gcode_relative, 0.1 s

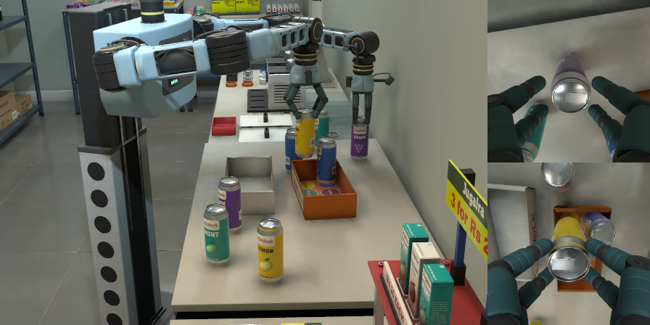R 449 87 217, 0 0 -100, 91 41 0, 34, tips 19 -24 130, 19 25 131, -19 24 131, -19 -23 131. L 559 333 141, 0 0 -100, 19 -98 0, 48, tips 18 32 131, 19 -32 131, -19 -32 131, -19 32 131. Base. Camera 849 -1466 699, -33 87 -36, 94 34 -3

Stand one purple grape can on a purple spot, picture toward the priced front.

T1 G91 G1 X-0.4 Y-0.2 Z-15.4 A0.0 B0.0 C0.3 S19.1
T2 G91 G1 X-0.3 Y-0.1 Z-2.3 A0.0 B0.0 C0.0 S48.8
